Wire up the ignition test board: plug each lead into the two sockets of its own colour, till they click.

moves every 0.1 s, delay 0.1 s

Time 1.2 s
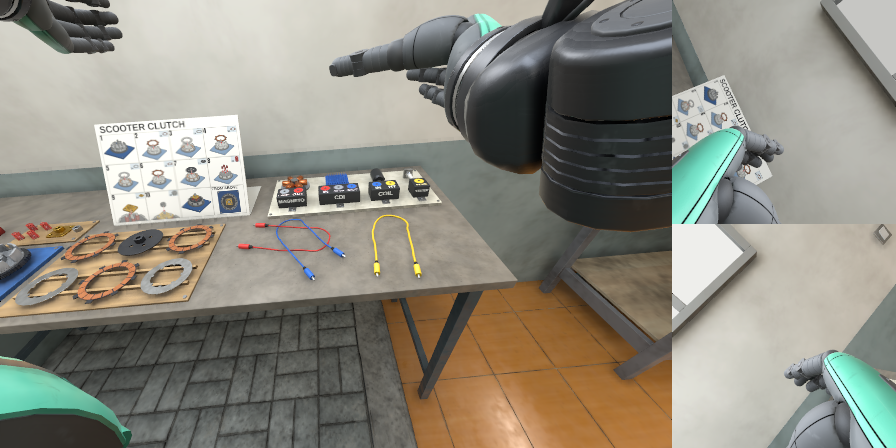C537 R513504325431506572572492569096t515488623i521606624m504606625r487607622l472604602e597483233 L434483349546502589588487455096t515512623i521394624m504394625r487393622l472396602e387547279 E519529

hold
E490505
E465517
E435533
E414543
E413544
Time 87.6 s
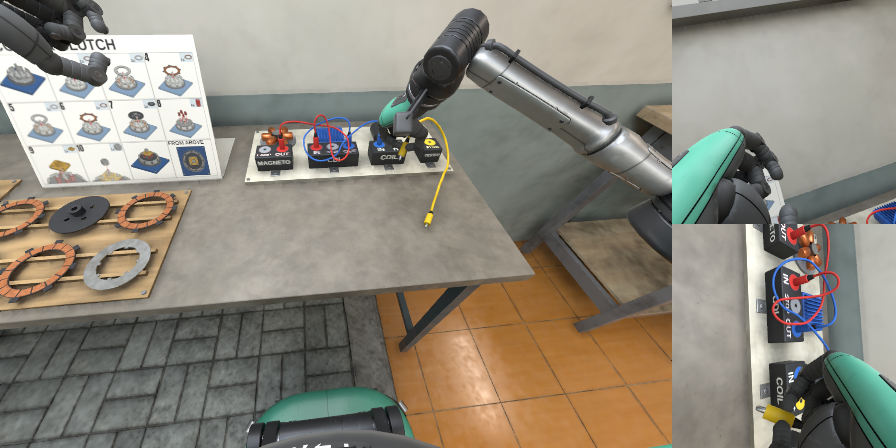C551 R539571363548585521432521570001t518534607i519555608m507545563r490543556l478542551e599543290 L432522336544566561511563423014t517474606i517433608m507457574r490460566l479461559e398578245 E494542

R508500530515509489500
R508500530515509489500
R508501529515508490500
R506505528514508490500
R504509527514509490500
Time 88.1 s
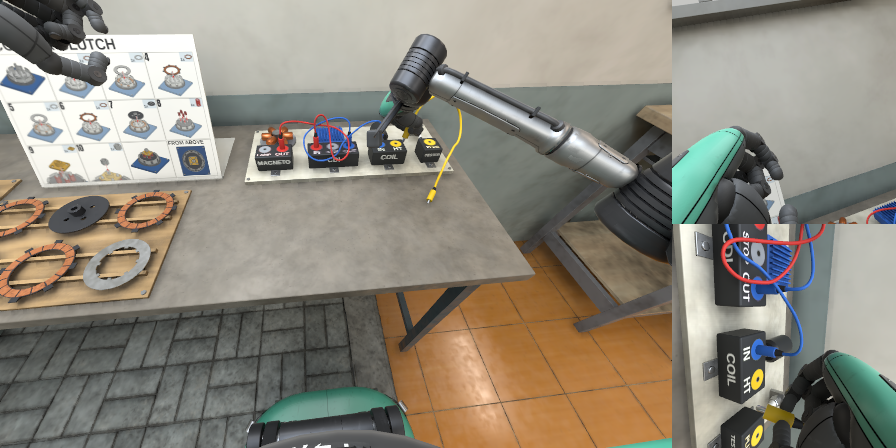C551 R543571380566568532447512584001t518534607i519555608m507545563r490543556l478542551e592544295 L432521336544566561510563423014t517474606i517433608m507457574r490460566l479461559e398578245 E494542

R500514526514508490500
R498517523513507491500
R498515517510506493500
R498510511506504495500
R499506505t502514492i503484490
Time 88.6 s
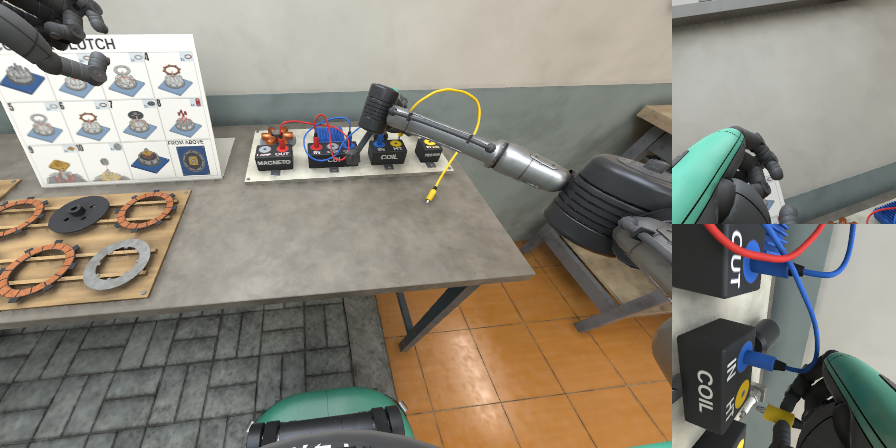C551 R543577391579551535459501591001t518534606i519555608m507545563r490543556l478542551e581548299 L432522336544566561511563423014t517474606i517433608m507457574r490460566l479461559e398578245 E494542

R500502501501500499500t501511494i503487493m500501499l500501499
Rt501507496i502490495
hold
Ri502489494
Rt500508496
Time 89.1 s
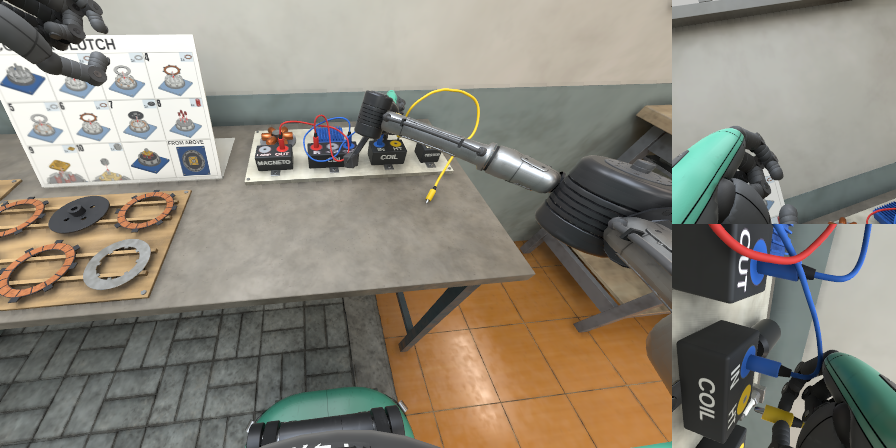C551 R543577391579550535459500591002t518533607i521555609m507546562r490544555l478543550e581548299 L432522336544566561510563423014t517474606i517433608m507457574r490460566l479461559e398578245 E494542

hold
hold
hold
hold
hold
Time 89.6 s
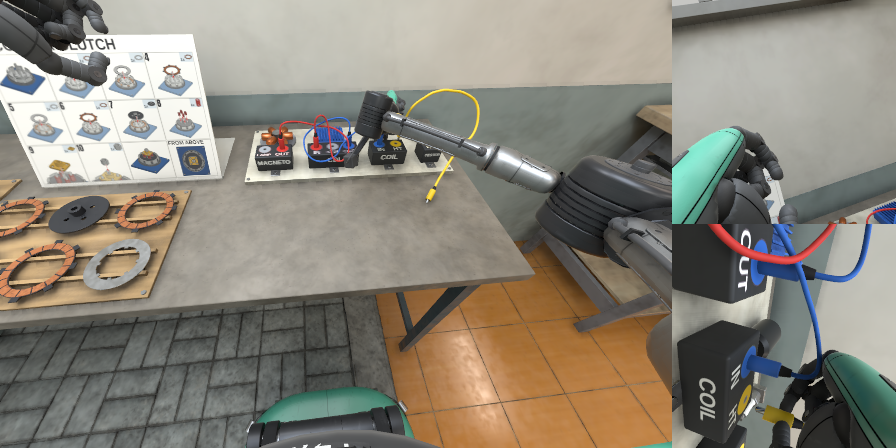C551 R543577391579550535459500591002t518533607i519555609m507546562r490544555l478543550e581548299 L432522336544566561510563423014t517474606i517433608m507457574r490460566l479461559e398578245 E494542

hold
hold
hold
hold
hold
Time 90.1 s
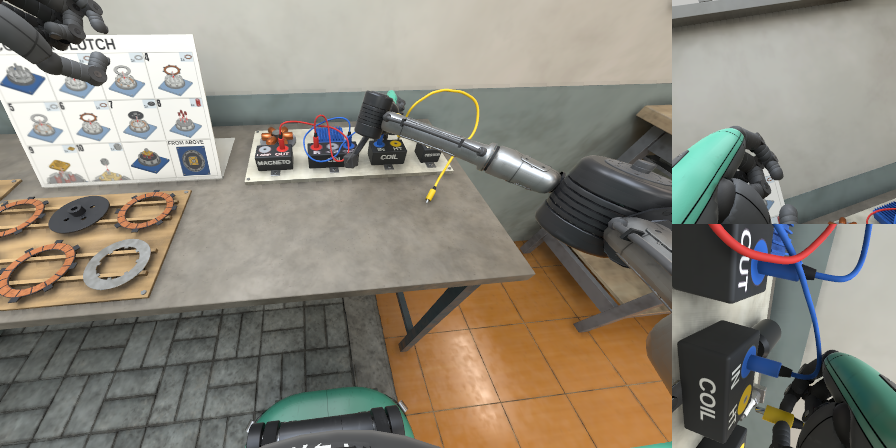C551 R543577391579550535459500591002t518533607i519555609m507546562r490544555l478543550e581548299 L432522336544566561510563423014t517474606i517433608m507457574r490460566l479461559e398578245 E494542

R499502501503500501500
R498504501505500502500
R499505501504500502500
R500505500
R501504500
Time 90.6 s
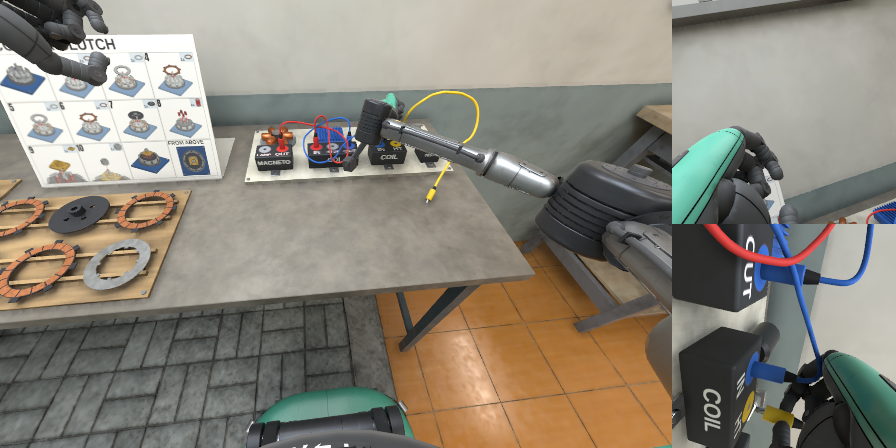C551 R542579392578550538460495591002t518533607i519555609m507546562r490544555l478543550e581550298 L432522336544566561510563423014t517474606i517433608m507457574r490460566l479461559e398578245 E494542

R500503500500500499500e500497501
R500504500
R500504500501500500500t501509495i502488494m500500501l501499501
R500504499t501508495i502489494
Rt501510495i502487493
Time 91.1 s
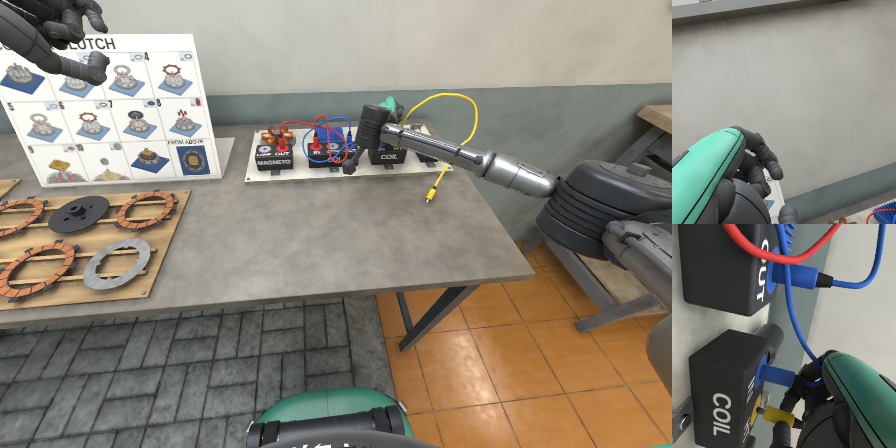C551 R542581392578550538460494591002t517533607i519555609m507546563r490544555l478542551e581550298 L432521336544566561510563423014t517474606i517433608m507457574r490460566l479461559e398578245 E494542

Rt502512493i503486491
Rt501513493i501484490
Rt502515491i502483488
Rt502517490i503482488
Rt503518489i504481487
